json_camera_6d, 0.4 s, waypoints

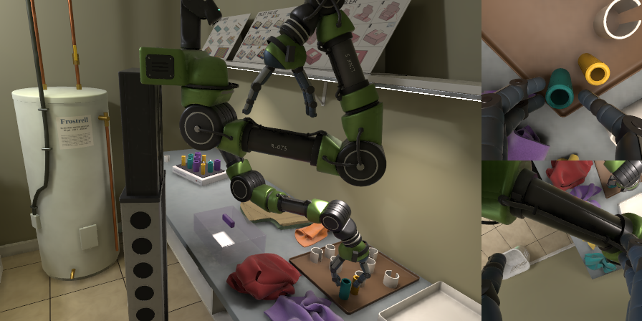R 88 -115 708, -6 95 32, 99 1 16, 126, tips 0 -75 146, 12 74 147, -12 74 147. L 343 388 1019, -6 95 32, 97 14 -22, 37, tips 0 28 145, 12 -27 146, -12 -27 147. Base. Camera 1590, 5 -95 -32
{"right": {"position": [0.088, -0.115, 0.708], "rotation": [-0.145, -0.321, 0.936, 0.988, 0.006, 0.155], "gripper": 0.126, "thumb": [0.000, -0.075, 0.146], "index": [0.012, 0.074, 0.147], "middle": [-0.012, 0.074, 0.147]}, "left": {"position": [0.343, 0.388, 1.019], "rotation": [0.250, -0.296, 0.922, 0.966, 0.138, -0.218], "gripper": 0.037, "thumb": [0.000, 0.028, 0.145], "index": [0.012, -0.027, 0.146], "middle": [-0.012, -0.027, 0.147]}, "base": [0.000, 0.000, 0.000]}

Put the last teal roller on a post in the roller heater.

{"right": {"position": [0.088, -0.115, 0.708], "rotation": [-0.145, -0.320, 0.936, 0.988, 0.006, 0.155], "gripper": 0.126, "thumb": [0.000, -0.075, 0.146], "index": [0.012, 0.074, 0.147], "middle": [-0.012, 0.074, 0.147]}, "left": {"position": [0.343, 0.391, 1.020], "rotation": [0.250, -0.296, 0.922, 0.966, 0.136, -0.219], "gripper": 0.022, "thumb": [0.000, 0.020, 0.145], "index": [0.012, -0.019, 0.146], "middle": [-0.012, -0.018, 0.147]}, "base": [0.000, 0.000, 0.000]}
